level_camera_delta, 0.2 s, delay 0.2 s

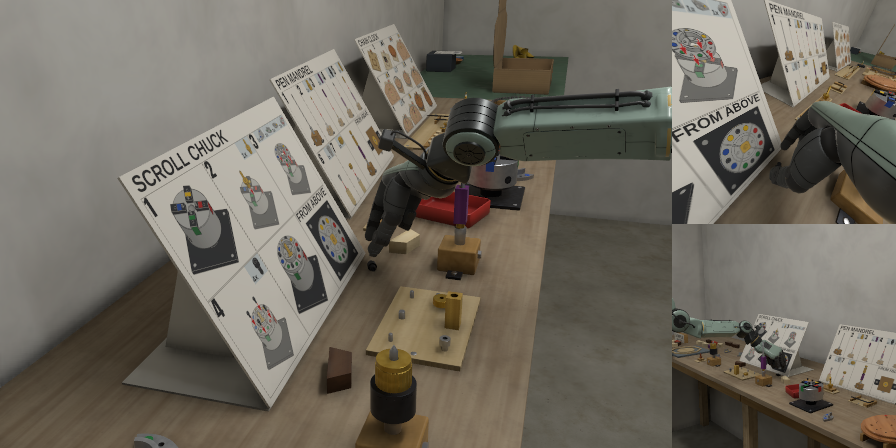R 50 412 938, -44 90 -2, -4 0 100, 19, tips 19 29 149, 20 83 150, 8 53 89, -14 49 80. Base. Camera 468, -1 38 92, 100 2 0

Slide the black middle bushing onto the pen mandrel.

R500522499500499500501t500499500i500500500m500500500r500500500 B500500500
